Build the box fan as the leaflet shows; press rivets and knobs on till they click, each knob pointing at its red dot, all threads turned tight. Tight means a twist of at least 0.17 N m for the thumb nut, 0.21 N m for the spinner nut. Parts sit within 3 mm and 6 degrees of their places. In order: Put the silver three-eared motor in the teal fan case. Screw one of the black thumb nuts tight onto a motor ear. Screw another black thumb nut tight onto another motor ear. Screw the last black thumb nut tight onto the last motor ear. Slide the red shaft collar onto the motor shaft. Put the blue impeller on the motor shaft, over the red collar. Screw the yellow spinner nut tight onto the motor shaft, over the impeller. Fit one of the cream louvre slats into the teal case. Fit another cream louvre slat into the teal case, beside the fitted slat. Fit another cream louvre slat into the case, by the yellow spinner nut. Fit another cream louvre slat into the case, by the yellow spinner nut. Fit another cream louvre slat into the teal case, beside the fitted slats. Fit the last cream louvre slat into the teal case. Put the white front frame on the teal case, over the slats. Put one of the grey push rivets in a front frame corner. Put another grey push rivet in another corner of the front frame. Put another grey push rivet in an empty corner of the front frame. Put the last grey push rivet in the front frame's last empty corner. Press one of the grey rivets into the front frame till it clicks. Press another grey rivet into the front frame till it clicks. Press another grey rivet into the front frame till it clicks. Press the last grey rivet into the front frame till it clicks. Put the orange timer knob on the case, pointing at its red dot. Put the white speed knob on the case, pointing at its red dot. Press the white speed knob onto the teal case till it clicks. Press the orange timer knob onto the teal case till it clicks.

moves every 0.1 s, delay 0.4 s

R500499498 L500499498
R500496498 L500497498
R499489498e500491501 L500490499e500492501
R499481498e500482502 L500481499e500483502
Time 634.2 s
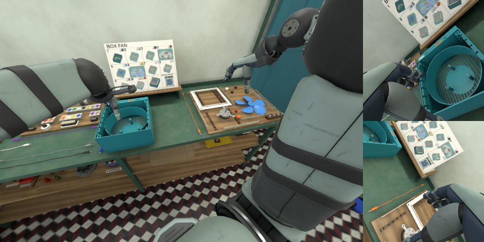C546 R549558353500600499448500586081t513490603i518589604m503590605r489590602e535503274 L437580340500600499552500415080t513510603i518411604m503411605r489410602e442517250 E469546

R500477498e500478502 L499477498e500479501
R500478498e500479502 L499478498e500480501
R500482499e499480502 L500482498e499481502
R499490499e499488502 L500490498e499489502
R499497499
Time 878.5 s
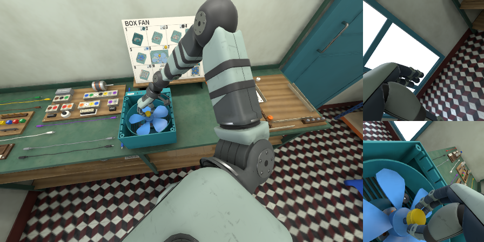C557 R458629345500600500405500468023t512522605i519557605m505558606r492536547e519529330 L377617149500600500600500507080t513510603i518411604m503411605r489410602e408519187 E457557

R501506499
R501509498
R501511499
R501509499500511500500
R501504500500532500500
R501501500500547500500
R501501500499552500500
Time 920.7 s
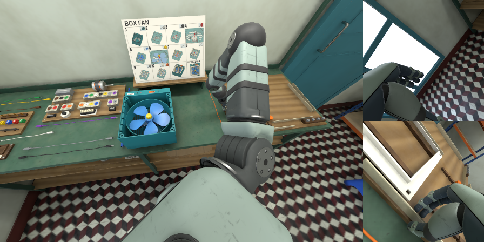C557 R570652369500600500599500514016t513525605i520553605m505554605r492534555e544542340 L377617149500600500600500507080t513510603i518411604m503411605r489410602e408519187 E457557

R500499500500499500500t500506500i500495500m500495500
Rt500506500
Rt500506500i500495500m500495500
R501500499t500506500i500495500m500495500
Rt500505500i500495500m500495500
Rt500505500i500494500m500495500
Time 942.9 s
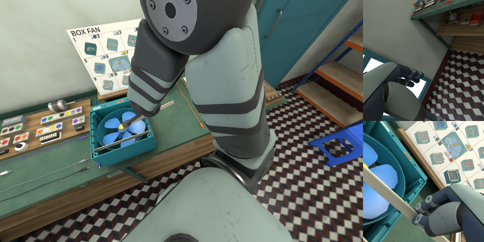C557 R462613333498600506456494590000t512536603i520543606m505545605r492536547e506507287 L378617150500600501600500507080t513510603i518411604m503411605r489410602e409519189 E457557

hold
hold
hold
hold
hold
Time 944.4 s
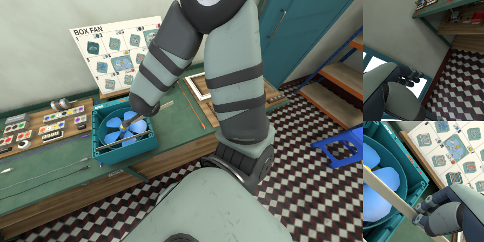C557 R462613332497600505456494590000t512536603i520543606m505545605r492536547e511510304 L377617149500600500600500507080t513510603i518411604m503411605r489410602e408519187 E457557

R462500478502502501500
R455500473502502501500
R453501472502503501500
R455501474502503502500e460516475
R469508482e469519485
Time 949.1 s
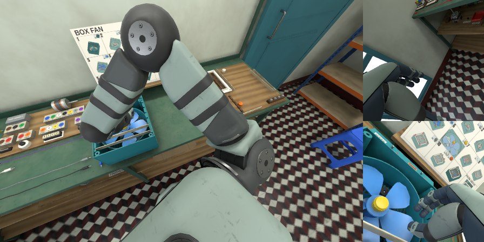C557 R444617328496600509489491599016t513525604i520554605m505554605r492534555e491525306 L378617150500600500600500507080t513510603i518411604m503411605r489410602e408519187 E457557

hold
hold
B500499500
B501491500
R502500500 B503477500
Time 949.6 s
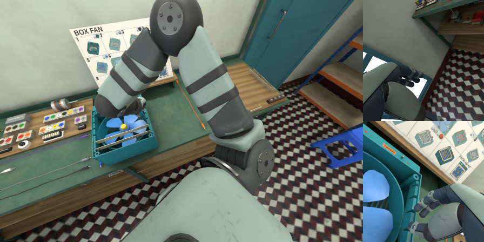C557 R453617337499600501502499600016t513525604i520553605m505554605r492533555e499523313 L377617149500600500600500507080t513510603i518411604m503411605r489410602e408519187 E457557

B505462500
R506501505499500501500 B506451500
B507447500
B507450500
B506459500
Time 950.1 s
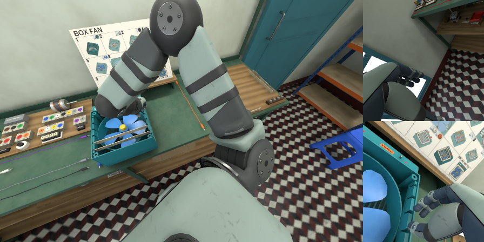C557 R454616338499600502502498600016t513525604i520553605m505554605r492533555e501523316 L378618150500600501600500507080t513510603i518411604m503411605r489410602e410519189 E457557

B503473500
B501489500
hold
hold
hold
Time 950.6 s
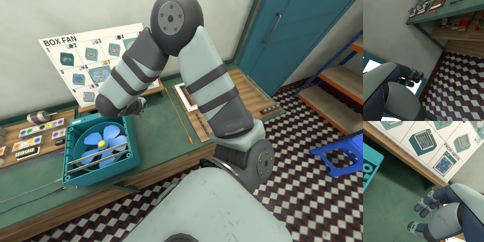C557 R452617336498600500502500600016t513525604i520553605m505554605r492533555e497523312 L377616149499600500600501507080t513510603i518411604m503411605r489410602e406519185 E457557

hold
hold
hold
hold
hold
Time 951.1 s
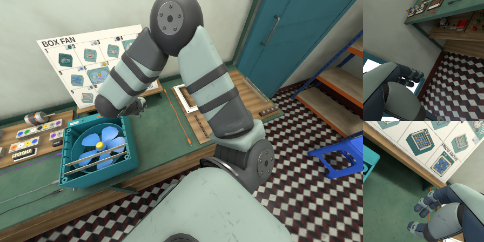C557 R453616337499600501501499600016t513525604i520553605m505554605r492533555e500523314 L378618150500600501600500507080t513510603i518411604m503411605r489410602e409520188 E457557

hold
R514502508499504500500
R527505516499508500500
R538507523498510500500
R544508526498512500500
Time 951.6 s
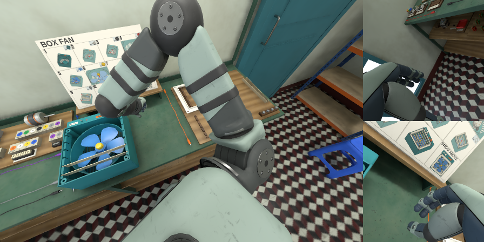C557 R453617337498600501501499600016t513525604i520553605m505554605r492533555e499523314 L377617149500600500600500507080t513510603i518411604m503411605r489410602e408519187 E457557

R547509527498514501500
R547509528498514501500
R546509528497514500500e533508521
R546509528497514500500
R547509528498513501500
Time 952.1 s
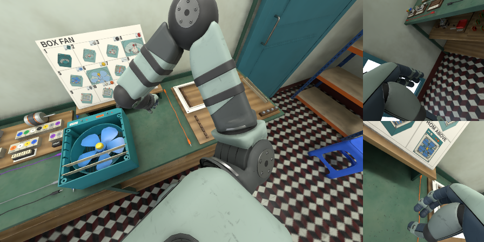C557 R468620345498600498516502599016t513525604i520553605m505554605r492533555e507524320 L377617149500600500600500507080t513510603i518411604m503411605r489410602e408519187 E457557

R548509528499513501500
R548509527498514501500
R547509528498514501500
R546509528498514501500
R546509529498514501500e530515507
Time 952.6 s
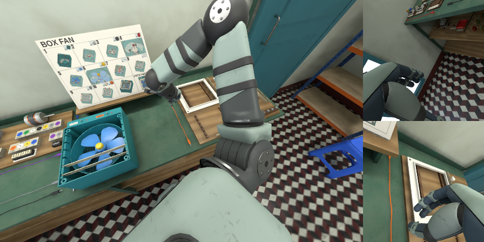C557 R492625360496600494541507591016t513525604i520553605m505554605r492533555e526528331 L377617149500600500600500507080t513510603i518411604m503411605r489410602e408519187 E457557

R545508530499513501500e528516506
R544508532499513501500
R541508534499513502500
R539509536499513502500
R537508539499512501500
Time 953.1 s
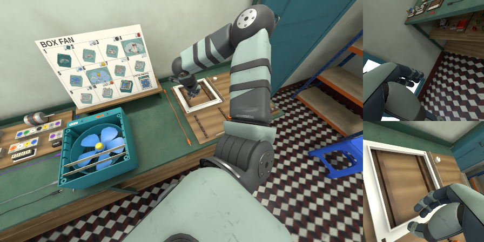C557 R517630376492599491563512576016t513525604i520553605m505554605r492533555e544534336 L377617149500600500600500507080t513510603i518411604m503411605r489410602e408519187 E457557

R534508541499512501500
R533508541499512502500
R533508541499512502500
R530507537500511502500
R527506533500510502500e475543510
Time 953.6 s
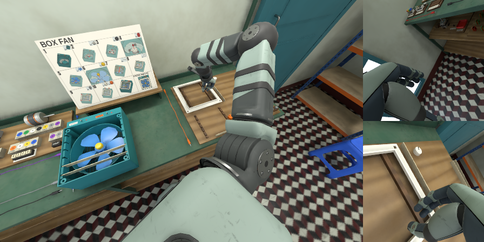C557 R539635395487599491580516559016t513525604i520553605m505554605r492533555e550543339 L377617149500600500600500507080t513510603i518411604m503411605r489410602e407519187 E457557

R520508525500507501500e479543507
R509514515
R504515506501502500500
R502508501
hold
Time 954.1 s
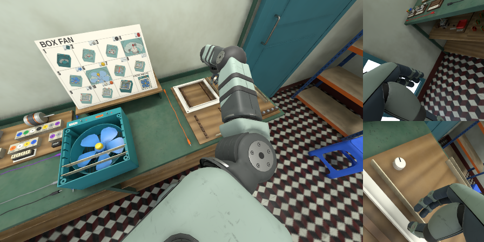C557 R556640416482598491590520539016t513525604i520553605m505554605r492533555e539561345 L377617149500600500600500507080t513510603i518411604m503411605r489410602e408519186 E457557

hold
hold
hold
hold
R500499498
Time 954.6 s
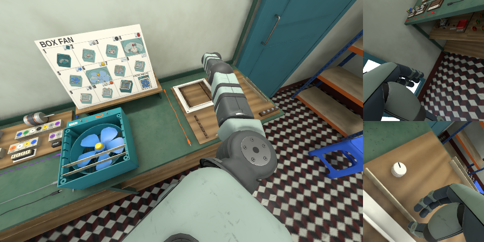C557 R558645420481598493591520536016t513525604i520553605m505554605r492533555e536573346 L377617149500600500600500507080t513510603i518411604m503411605r489410602e408519186 E457557

R500498497
hold
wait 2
R502507499
R504515499
R504517499
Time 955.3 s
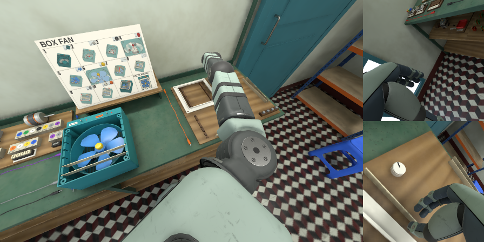C557 R558645420481598493591520536016t513525604i520553605m505554605r492533555e536572346 L377617149500600500600500507080t513510603i518411604m503411605r489410602e408519186 E457557

R502515499
R500509499
hold
hold
R501499498
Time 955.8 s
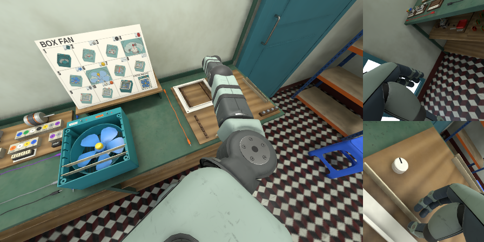C557 R559650420481598493591520536016t513525604i520553605m505554605r492533555e536576346 L377617149500600500600500507080t513510603i518411604m503411605r489410602e408519186 E457557

hold
Rt500501500i500498500m500499500
Rt500504500i500495500m500496500
R500499499500499500500i500495500
Rt500504500i500494500m500495500
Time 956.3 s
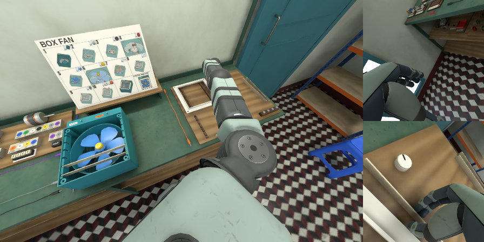C557 R559653420481598493591520536016t513525604i520553605m505554605r492533555e536579346 L377617149500600500600500507080t513510603i518411604m503411605r489410602e408519186 E457557

Rt500504500i500494500m500495500
Rt500504500i500494500m500495500
Rt500504500i500495499m500495500
Rt500499500i500499499m500495500
Rt500504499i499496499m500499499
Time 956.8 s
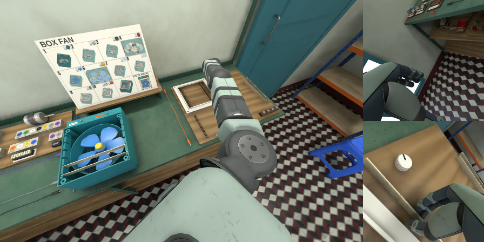C557 R559653420482598493591520537008t513528604i520548606m505550605r492533555e536579346 L377617149500600500600500507080t513510603i518411604m503411605r489410602e408519186 E457557

Rt501510496i498495498m500497497r500501498
Rt502517493i498491496m500495496r500500497
Rt502516493i498491496
Rt502515494m499494497r500500498
R501498499t503520491i496489495m498491495r500500498
